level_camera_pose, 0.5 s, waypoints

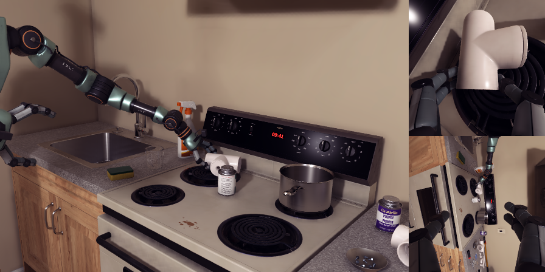R -376 243 858, 43 35 83, 30 -92 24, 100, tips 0 -59 145, 12 57 147, -12 58 147. L 34 533 1554, 67 75 3, -31 31 -90, 63, tips 0 41 145, 12 -39 146, -12 -38 146. Camera 584, 0 26 96, 100 -1 0
R406561464543535583530408524100t500500500i500500500m500500500 L508633639567575503469531410063t500500500i500500500m500500500

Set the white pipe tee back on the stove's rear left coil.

Rm500499500 L508633639567575503469531410048t500473494i500523495m500522496
